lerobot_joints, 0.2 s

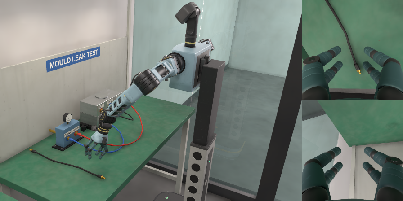R joints 90 91 -122 123 27 -49 -13, 456 -420 207, 60 -22 -77, 28 96 -5, 45, tips 19 -31 131, 19 31 131, -19 30 131, -19 -31 131. L joints 64 96 -112 103 51 -37 97, 315 563 90, 21 26 -94, -40 -85 -33, 44, tips 18 30 131, 19 -31 131, -19 -30 131, -19 30 131. Torso joints 903. Base. Camera -483 1637 948, 39 -84 -38, -90 -44 7
{"right_j1.pos": 90.3, "right_j2.pos": 91.2, "right_j3.pos": -121.5, "right_j4.pos": 123.4, "right_j5.pos": 26.9, "right_j6.pos": -49.3, "right_j7.pos": -12.9, "right_grip.pos": 40, "right_thumb_x.pos": 18.7, "right_thumb_y.pos": -30.5, "right_thumb_z.pos": 130.8, "right_index_x.pos": 18.6, "right_index_y.pos": 30.8, "right_index_z.pos": 130.6, "right_middle_x.pos": -18.6, "right_middle_y.pos": 30.0, "right_middle_z.pos": 130.8, "right_ring_x.pos": -18.6, "right_ring_y.pos": -30.5, "right_ring_z.pos": 130.7, "left_j1.pos": 64.0, "left_j2.pos": 96.4, "left_j3.pos": -111.9, "left_j4.pos": 102.6, "left_j5.pos": 50.7, "left_j6.pos": -37.0, "left_j7.pos": 96.9, "left_grip.pos": 40, "left_thumb_x.pos": 18.5, "left_thumb_y.pos": 30.1, "left_thumb_z.pos": 131.0, "left_index_x.pos": 18.6, "left_index_y.pos": -30.6, "left_index_z.pos": 131.0, "left_middle_x.pos": -18.6, "left_middle_y.pos": -30.4, "left_middle_z.pos": 131.1, "left_ring_x.pos": -18.6, "left_ring_y.pos": 30.5, "left_ring_z.pos": 131.0, "t1.pos": 902.6, "forward.pos": 0.0, "left.pos": 0.0, "turn_left.pos": 0.0}

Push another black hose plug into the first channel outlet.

{"right_j1.pos": 90.3, "right_j2.pos": 91.3, "right_j3.pos": -121.5, "right_j4.pos": 123.4, "right_j5.pos": 26.8, "right_j6.pos": -49.3, "right_j7.pos": -12.9, "right_grip.pos": 40, "right_thumb_x.pos": 18.7, "right_thumb_y.pos": -30.6, "right_thumb_z.pos": 130.7, "right_index_x.pos": 18.6, "right_index_y.pos": 31.1, "right_index_z.pos": 130.6, "right_middle_x.pos": -18.6, "right_middle_y.pos": 29.9, "right_middle_z.pos": 130.9, "right_ring_x.pos": -18.6, "right_ring_y.pos": -31.0, "right_ring_z.pos": 130.6, "left_j1.pos": 63.9, "left_j2.pos": 94.6, "left_j3.pos": -111.0, "left_j4.pos": 94.9, "left_j5.pos": 70.1, "left_j6.pos": -37.5, "left_j7.pos": 88.7, "left_grip.pos": 40, "left_thumb_x.pos": 18.4, "left_thumb_y.pos": 30.0, "left_thumb_z.pos": 131.1, "left_index_x.pos": 18.6, "left_index_y.pos": -30.5, "left_index_z.pos": 130.9, "left_middle_x.pos": -18.6, "left_middle_y.pos": -30.7, "left_middle_z.pos": 131.0, "left_ring_x.pos": -18.6, "left_ring_y.pos": 30.1, "left_ring_z.pos": 131.0, "t1.pos": 902.6, "forward.pos": -0.1, "left.pos": 0.0, "turn_left.pos": 0.0}
